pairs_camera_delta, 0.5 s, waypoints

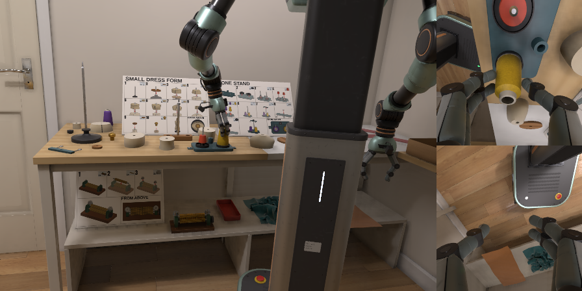R 562 109 1154, -6 96 27, -99 -9 10, 59, tips 0 -39 145, 12 38 146, -12 38 146. L 20 -62 1374, 20 93 31, -22 -27 94, 37, tips 0 28 146, 12 -27 147, -12 -26 147. Base. Camera 1151, 6 -96 -27

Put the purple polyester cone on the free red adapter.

R: position x=+0 y=+0 z=+0 grip=+1 thumb thumb_x=+0 thumb_y=+0 thumb_z=+0 index index_x=+0 index_y=+0 index_z=+0 middle middle_x=+0 middle_y=+0 middle_z=+0 | L: position x=+1 y=-2 z=-1 rotation rx=+0.0 ry=+0.0 rz=-0.1 grip=+8 thumb thumb_x=+0 thumb_y=+5 thumb_z=+0 index index_x=+0 index_y=-4 index_z=+0 middle middle_x=+0 middle_y=-5 middle_z=+0 | base forward=+0 left=+0 turn_left=+0.0
